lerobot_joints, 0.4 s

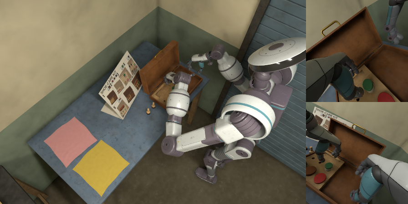R joints 5 14 9 138 23 -95 11, 471 -258 166, 1 15 -99, 100 -1 0, 56, tips 21 20 153, 30 96 155, 6 96 154. L joints 45 23 -60 116 17 -85 47, 558 -78 113, 0 0 -100, -94 34 0, 50, tips 21 -23 153, 30 -93 155, 5 -93 155. Torso joints 554. Base. Camera 103 888 1608, 28 -44 -85, -84 -54 0
{"right_j1.pos": 5.0, "right_j2.pos": 14.1, "right_j3.pos": 9.5, "right_j4.pos": 138.1, "right_j5.pos": 23.3, "right_j6.pos": -95.2, "right_j7.pos": 10.9, "right_grip.pos": 47, "right_thumb_x.pos": 21.1, "right_thumb_y.pos": 20.0, "right_thumb_z.pos": 153.3, "right_index_x.pos": 29.8, "right_index_y.pos": 95.8, "right_index_z.pos": 154.6, "right_middle_x.pos": 5.7, "right_middle_y.pos": 96.2, "right_middle_z.pos": 154.3, "left_j1.pos": 45.4, "left_j2.pos": 23.4, "left_j3.pos": -59.8, "left_j4.pos": 116.2, "left_j5.pos": 16.7, "left_j6.pos": -84.8, "left_j7.pos": 47.1, "left_grip.pos": 42, "left_thumb_x.pos": 21.2, "left_thumb_y.pos": -23.0, "left_thumb_z.pos": 153.4, "left_index_x.pos": 29.6, "left_index_y.pos": -92.8, "left_index_z.pos": 154.7, "left_middle_x.pos": 5.3, "left_middle_y.pos": -93.1, "left_middle_z.pos": 155.0, "t1.pos": 554.1, "forward.pos": 0.0, "left.pos": 0.0, "turn_left.pos": 0.0}

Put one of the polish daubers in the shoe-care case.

{"right_j1.pos": 5.0, "right_j2.pos": 14.1, "right_j3.pos": 9.5, "right_j4.pos": 138.2, "right_j5.pos": 23.4, "right_j6.pos": -95.2, "right_j7.pos": 10.9, "right_grip.pos": 46, "right_thumb_x.pos": 21.0, "right_thumb_y.pos": 20.0, "right_thumb_z.pos": 153.3, "right_index_x.pos": 29.7, "right_index_y.pos": 96.0, "right_index_z.pos": 154.6, "right_middle_x.pos": 5.8, "right_middle_y.pos": 96.1, "right_middle_z.pos": 154.4, "left_j1.pos": 44.7, "left_j2.pos": 22.9, "left_j3.pos": -55.4, "left_j4.pos": 111.9, "left_j5.pos": 11.4, "left_j6.pos": -89.5, "left_j7.pos": 55.3, "left_grip.pos": 42, "left_thumb_x.pos": 21.2, "left_thumb_y.pos": -23.2, "left_thumb_z.pos": 153.4, "left_index_x.pos": 29.6, "left_index_y.pos": -92.9, "left_index_z.pos": 154.7, "left_middle_x.pos": 5.3, "left_middle_y.pos": -93.2, "left_middle_z.pos": 154.9, "t1.pos": 554.0, "forward.pos": 0.0, "left.pos": 0.0, "turn_left.pos": 0.0}
